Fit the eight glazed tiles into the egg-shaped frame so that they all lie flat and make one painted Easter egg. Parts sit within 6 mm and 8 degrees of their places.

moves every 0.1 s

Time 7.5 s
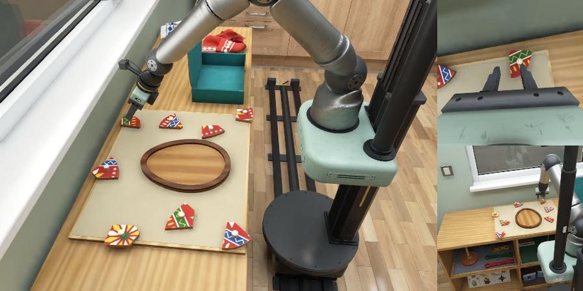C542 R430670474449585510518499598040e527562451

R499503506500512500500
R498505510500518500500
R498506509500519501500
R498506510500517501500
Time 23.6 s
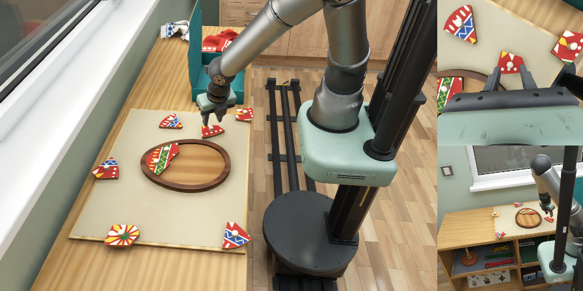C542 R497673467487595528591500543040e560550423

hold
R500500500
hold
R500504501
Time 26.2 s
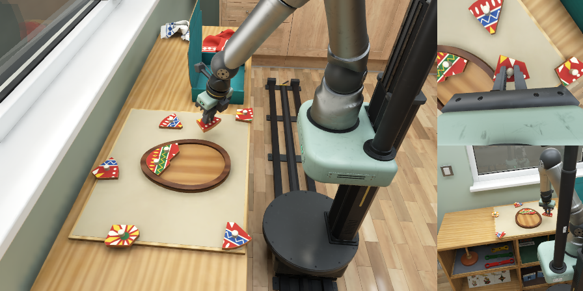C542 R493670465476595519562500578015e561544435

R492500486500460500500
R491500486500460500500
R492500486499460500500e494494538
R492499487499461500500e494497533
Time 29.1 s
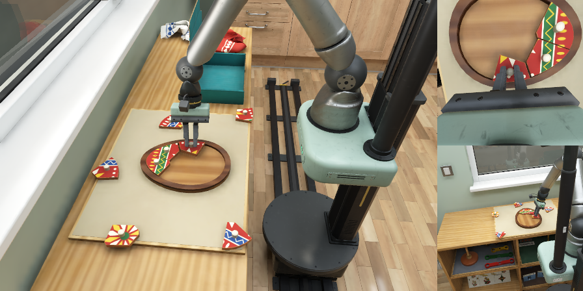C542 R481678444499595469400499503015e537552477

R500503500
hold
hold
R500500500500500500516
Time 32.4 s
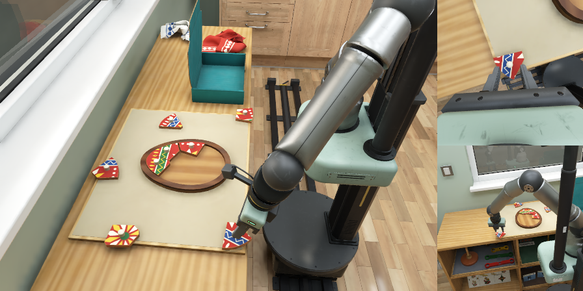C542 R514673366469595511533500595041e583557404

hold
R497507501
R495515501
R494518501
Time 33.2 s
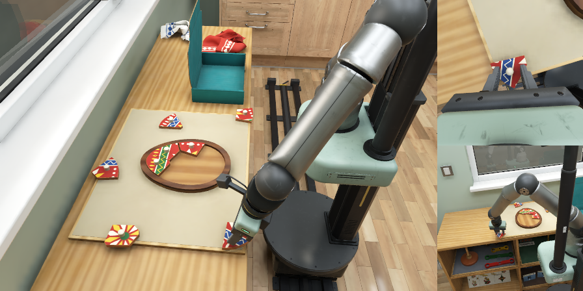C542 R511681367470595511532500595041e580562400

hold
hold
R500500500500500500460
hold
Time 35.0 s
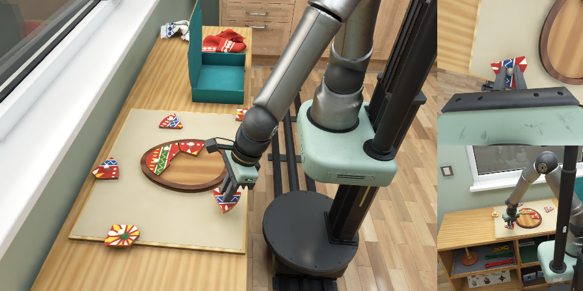C542 R506670389470595490470501595015e570544428

R493500531500474500500e479492537
R493500530501475500500e479494538
R493500530501475500500e480496538
R494500530500476500500e481498538
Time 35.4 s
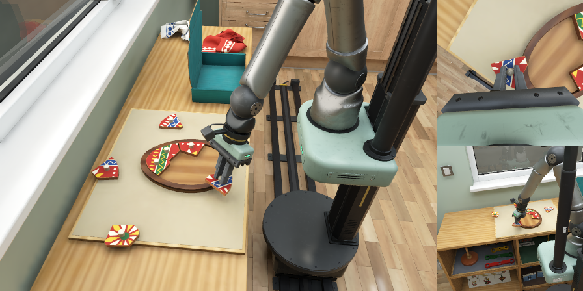C542 R503670401474595481439500580015e561541445

R493499530500476500500e483499538
R492499533500473500500e484501537
R492500535500471499500e486503535
R491500539500468500500e486505536
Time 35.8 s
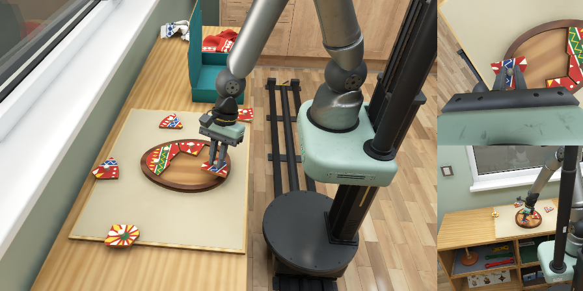C542 R499670417486595471411500545015e554541461

R490501545500463500500e485507538
R491503545500465500500e484509535
R492505537500471500500e485510527
R495508523500481500500e487509516
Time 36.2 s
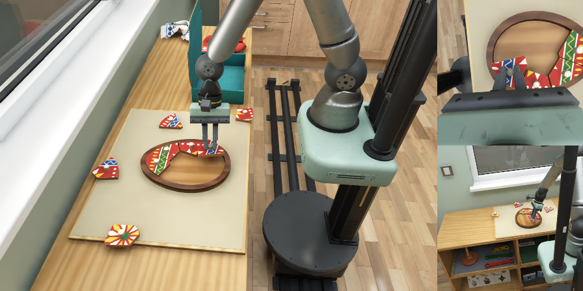C542 R496671435501595468400500496015e547545476

R498511511500491500500e489507507
R499509503
R500505500
R500502500
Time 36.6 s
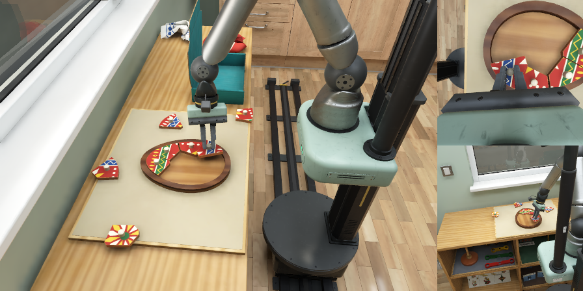C542 R495675437504595468401500488015e543547478

R500501500
hold
hold
hold
R500501500
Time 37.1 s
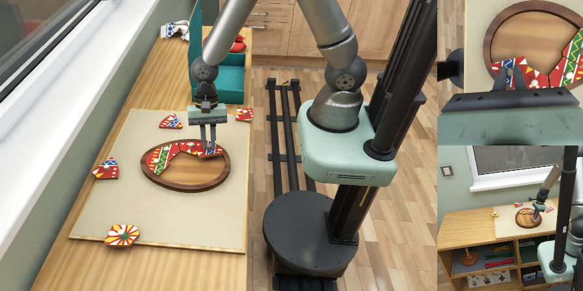C542 R495675437504595468401500488015e543548478

R500503500
R500505500
R500506500
R501506501500500501500
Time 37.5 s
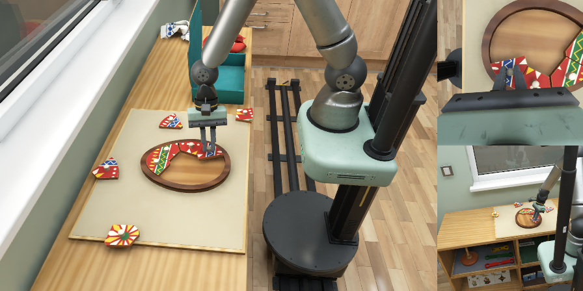C542 R495677437504595468401500488015e542549478

R501505502
R500504502
R500503501
hold
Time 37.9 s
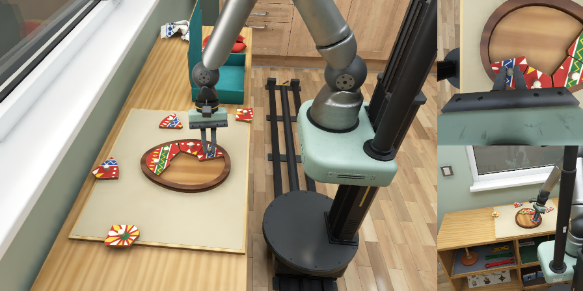C542 R495679438503595468401499488015e541550479

hold
R500500500500500500515
hold
hold
hold
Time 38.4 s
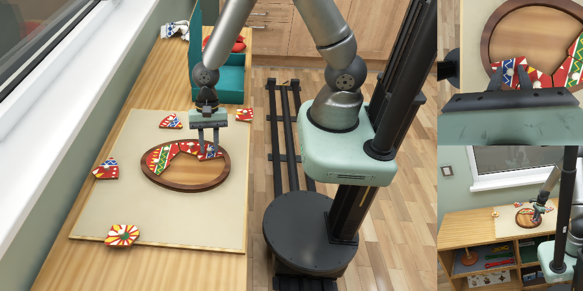C542 R495679438503595468401499488030e541550479

R500498500
R500495500
R502489503500501500510
R504483507
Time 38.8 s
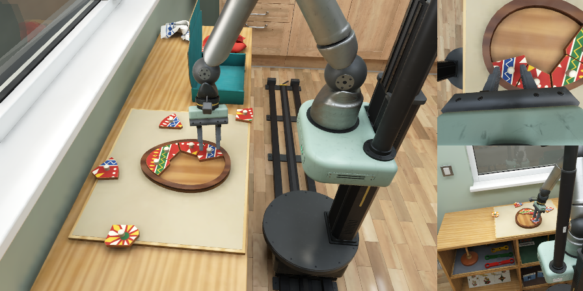C542 R495676438503595468401499489040e543548479

R511483519500502500500
R520489534500505499500
R526495545500506499500
R528499549501506500500
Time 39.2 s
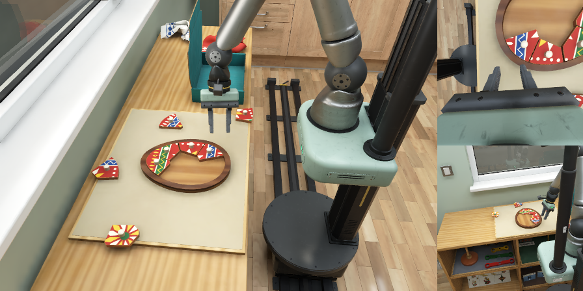C542 R505671455501595468400500496040e554543483

R529500551501507500500
R530500551501507500500
R530501551501507499500
R529502550501507499500
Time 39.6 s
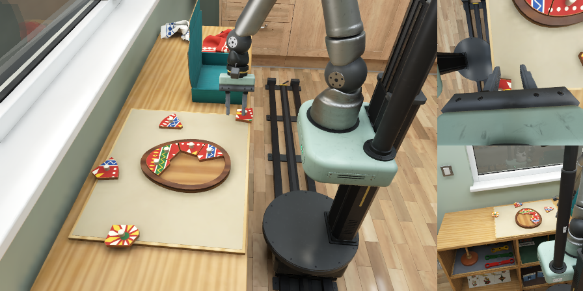C542 R518671478498595469400500507040e566539488

R526503546501506499500
R522503537501505500500
R515503525501503500500
R507502512
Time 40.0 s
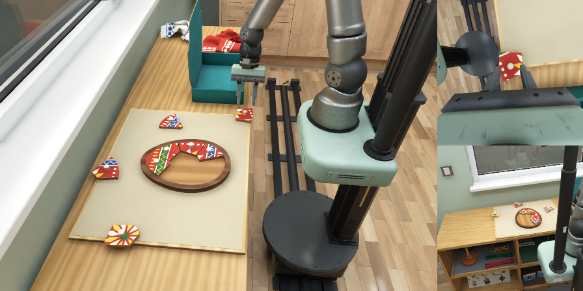C542 R526673492495595470401499514040e571539492

R501501503
hold
hold
R499507498
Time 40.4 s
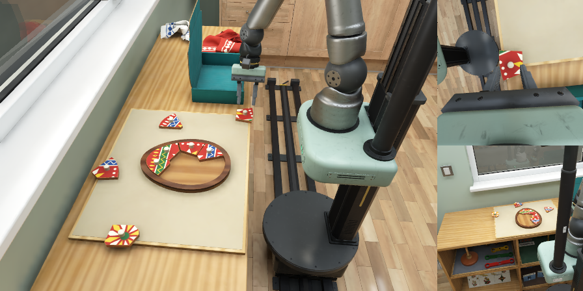C542 R526673492496595471401500513040e571539493

R499515496
R499518495
R499516495
R500511496
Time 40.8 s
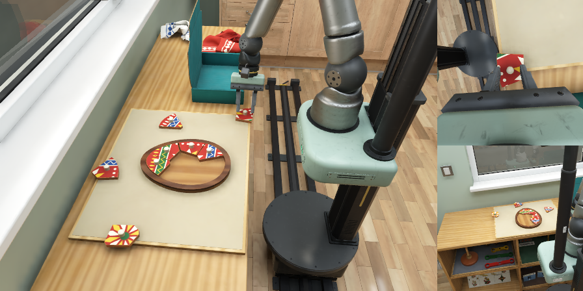C542 R526680490496595470401500513040e566542498

R500505498
R500502500
hold
R500500500
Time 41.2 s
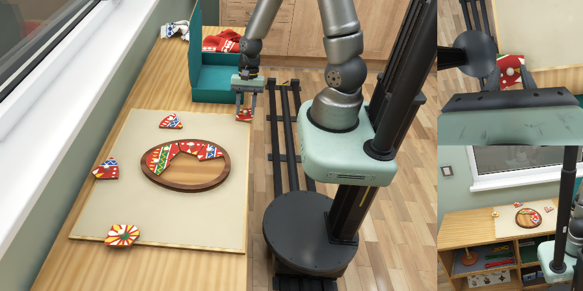C542 R526681490496595471401500513040e564543499

R500500500500501500460
hold
hold
hold
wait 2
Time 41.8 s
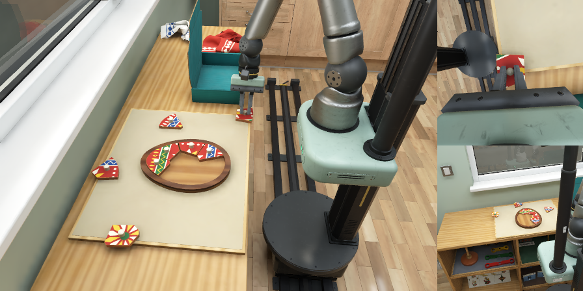C542 R526681490496595471401500514015e564543499

R500494500
R500487499
R498479497500501500500
R495474493500505500500
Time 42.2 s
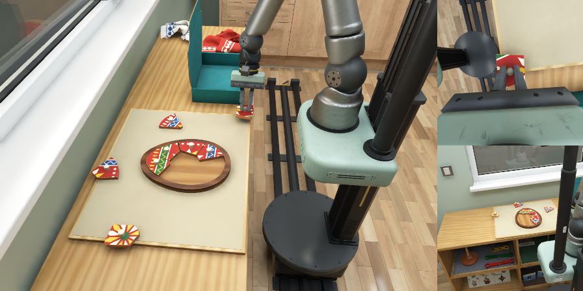C542 R526677490496595471401500515015e568540494

R485479480500514500500
R474489467500524500500
R466497457500531500500
R463499453499534500500
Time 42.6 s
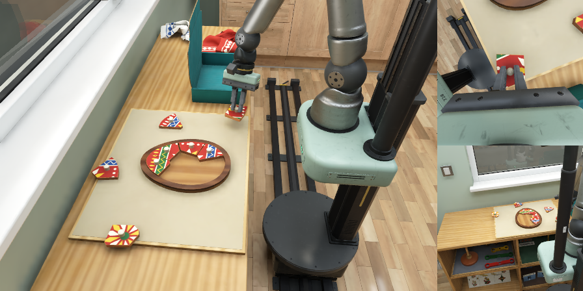C542 R515670476486596474412500547015e570537484

R465500456499532500500
R469500461500529500500
R472499464500527500500
R474499467500525501500
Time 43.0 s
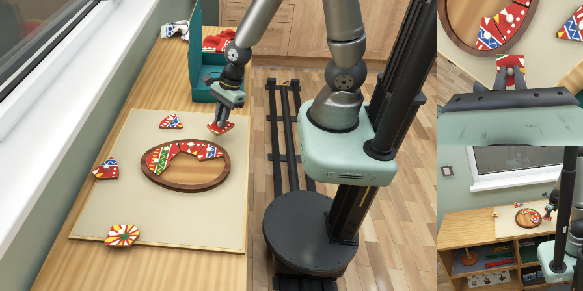C542 R501670458476596483442500581015e563538473

R476500469500523501500e487504471
R476500469500523500500e488505469
R476500469500523500500e489507464
R476499469500523500500e491508461
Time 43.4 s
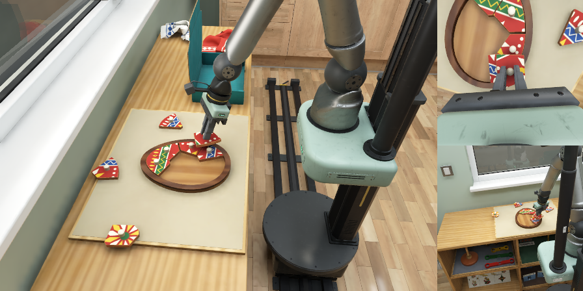C542 R490670444472596492473500596015e558540459

R476499469500524500500e491509461
R472500463500528501500e490514455
R468501457500532501500e490521445
R470503458500530500500
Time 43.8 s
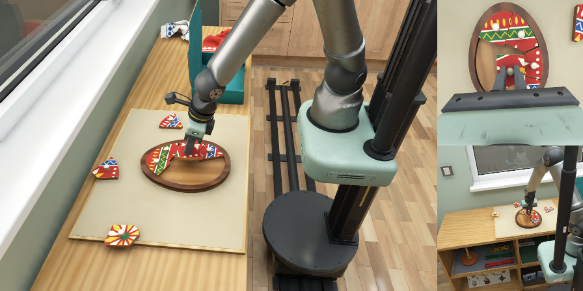C542 R480670431471596503509500600015e553546438

R475505465500525501500
R484508478500517501500
R493510490
R498508498499502500500
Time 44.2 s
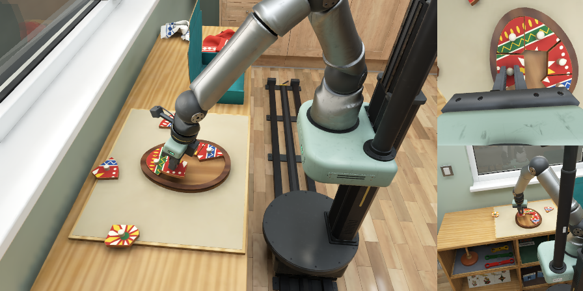C542 R470674417473595513540499592015e550555424

R500505500
hold
hold
R500502500
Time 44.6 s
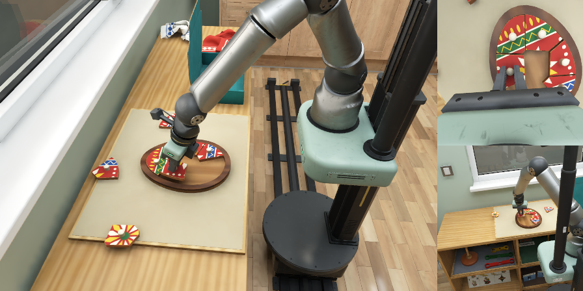C542 R470675418473595512541500591015e549556424

R500504500
R500506499
R501506499500499501500
R499506500
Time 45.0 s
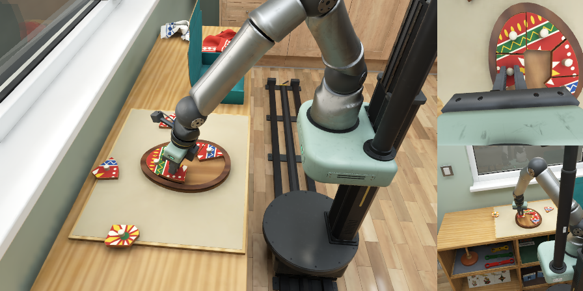C542 R470677417473595512540500591015e548557423

R498505500500500500500
R498504500
R500502500
R500501500
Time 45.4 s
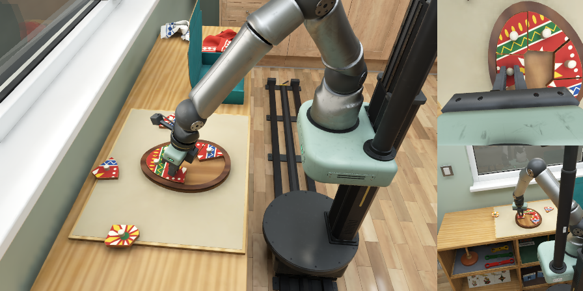C542 R469679417472595512540500592015e547558423

hold
hold
R500501500500500500515
hold
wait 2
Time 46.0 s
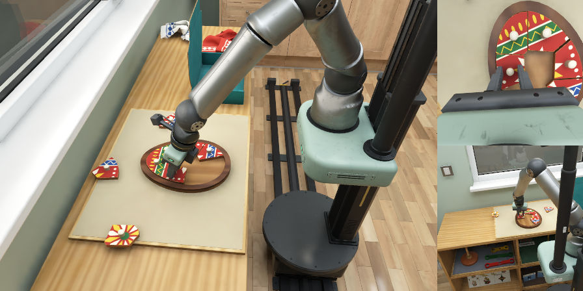C542 R470679417472595512540500592030e547558423

R500498500
R500494500
R500488503500502500510
R499482508500504500500
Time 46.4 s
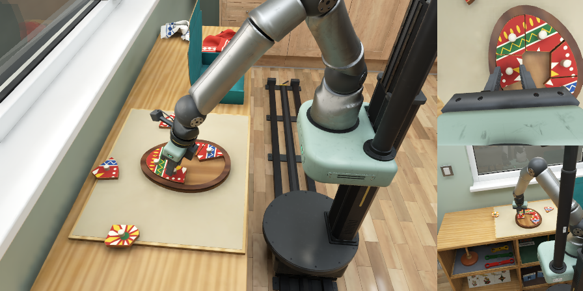C542 R470676418472595512541500591037e548556424

R497483521500510500500
R495489539500519500500
R493496550501525500500
R493499555501528501500
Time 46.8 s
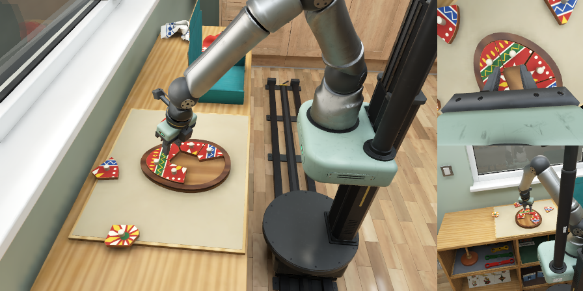C542 R467671436477595521567500574040e548555426

R493500557501529501500
R493500558501529500500
R493501557501529500500
R493502557501529501500
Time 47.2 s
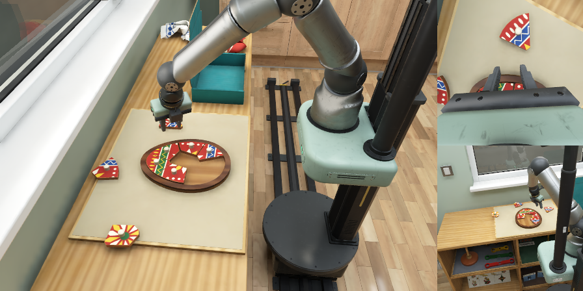C542 R464671459487595529591500542040e541559429

R493502551501526501500
R495503542500521500500
R497503528500514500500
R498502513501507500500
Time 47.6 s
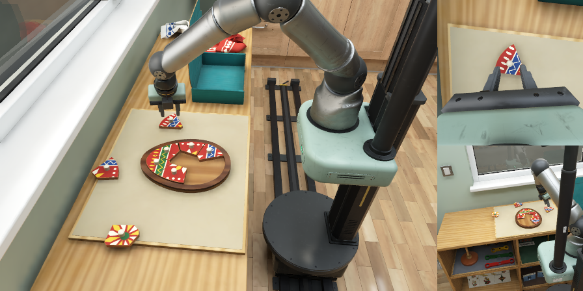C542 R462673478497595532600500509040e532564433

hold
R500500500
hold
hold
hold
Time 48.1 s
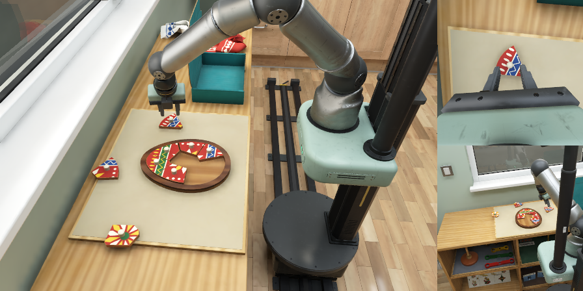C542 R462673478497594533600500509040e532564433

R500507502
R499515505
R499518506
R500515505
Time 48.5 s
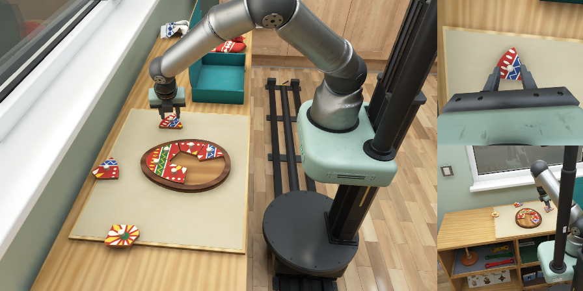C542 R461677480497594533600500509040e529567433

R500511503
R500506502
hold
hold
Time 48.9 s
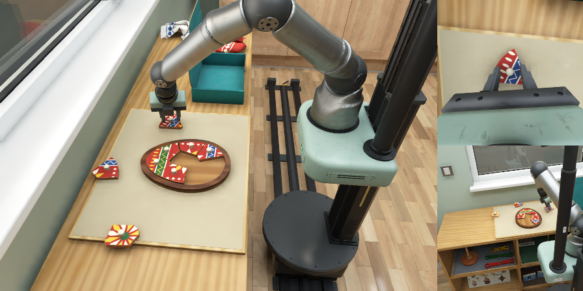C542 R461681481497594533600500509040e527569433

R499500500500500500460
hold
hold
hold
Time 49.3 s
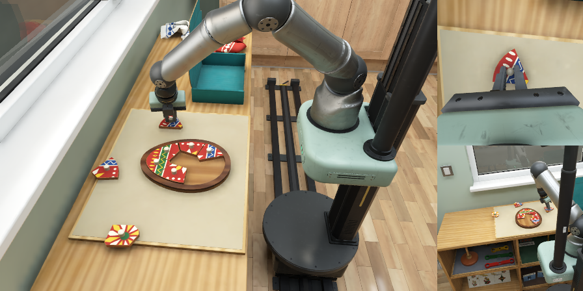C542 R461681481497594533600500509015e527569433

hold
hold
R500494500
R501488500
R501479499499498500500
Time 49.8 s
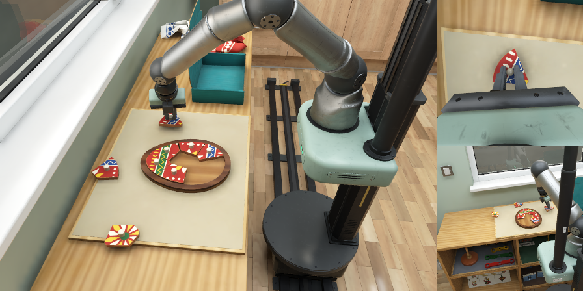C542 R461679481497594533600500509015e528567434

R502473497500495500500
R505479492500485500500
R509490485500474500500
R511496482500467500500
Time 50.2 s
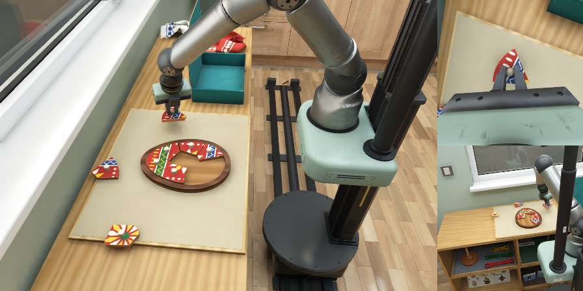C542 R464670476487595530593500538015e537558436

R512498479500463500500
R513500478500461500500
R514500478500461499500
R514500478500461499500
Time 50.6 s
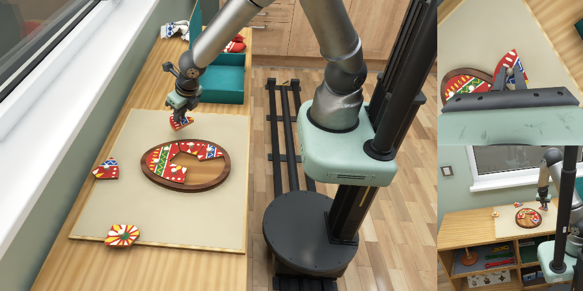C542 R470670466473595518555500584015e546549445

R514500478499461500500
R514500478499461500500
R514499478500461500500
R514499477500461500500
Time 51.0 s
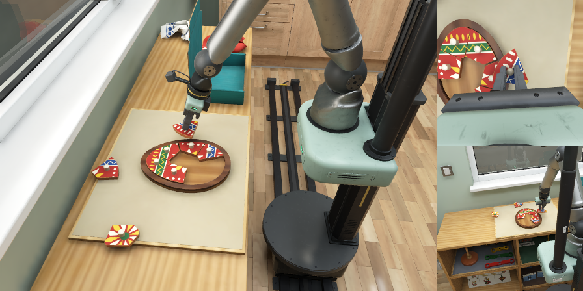C542 R477670456467594499497500600015e551543459

R514500477499461499500
R514500478499461499500
R515500478499461500500
R515500477499461500500
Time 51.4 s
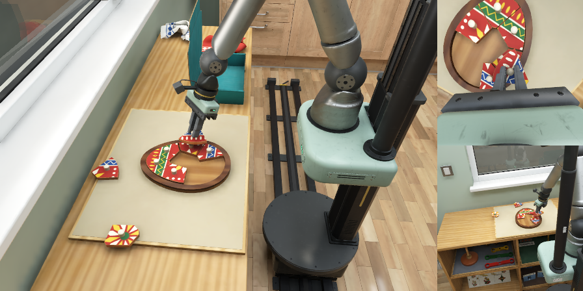C542 R483670446473594481441500581015e551543475

R515500478500461500500
R515500478500461500500
R515500478499461499500
R515501478499461499500
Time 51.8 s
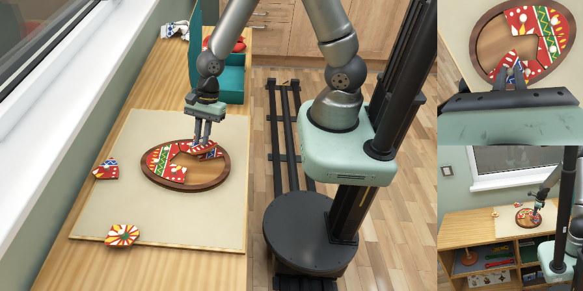C542 R490670437490595469406500533015e548547487

R516500478499461500500
R516500478500461500500
R515501480500462500500
R513504483500468500500
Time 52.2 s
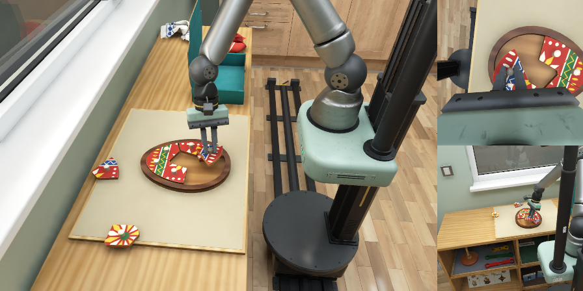C542 R497670427508595468403500475015e540553493

R509506487499476500500
R505509492500486500500
R502510497500495500500
R501507500
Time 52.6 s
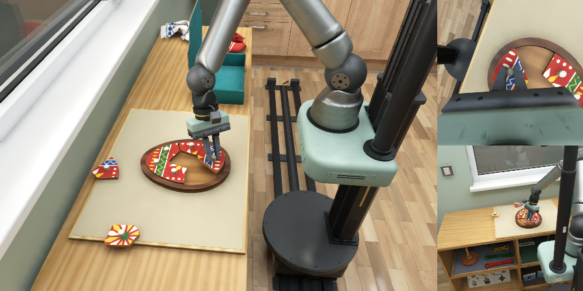C542 R499674425514594470409500458015e534558493

R500504501500500500500
R500502500
hold
hold
R500501500
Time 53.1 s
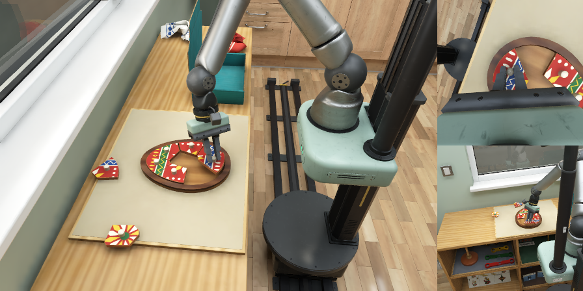C542 R499675425514594470409500458015e534559493

R499503500
R499505500
R500506500
R501506501
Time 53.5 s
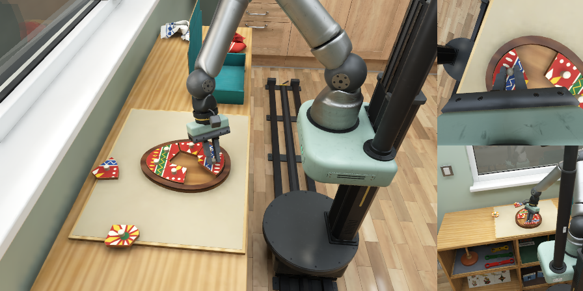C542 R499677425514594470409500458015e532560493

R502505501
R502503501
R500502501
hold
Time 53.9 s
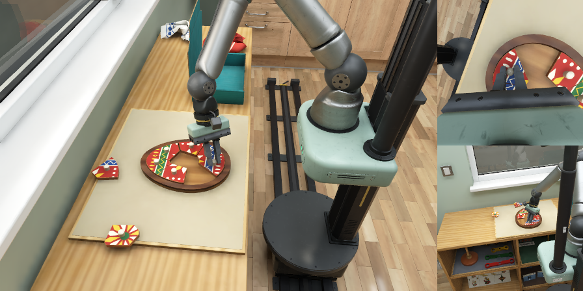C542 R499679425514594470409500458015e532560493

R500501500
hold
hold
R501500500500500500515
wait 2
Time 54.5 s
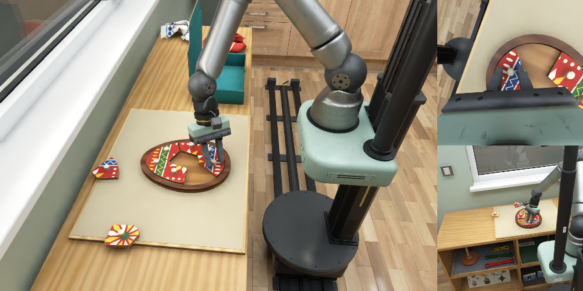C542 R499679425514594470409500458030e532560493

hold
R499498500
R499495500
R497489500500502500510
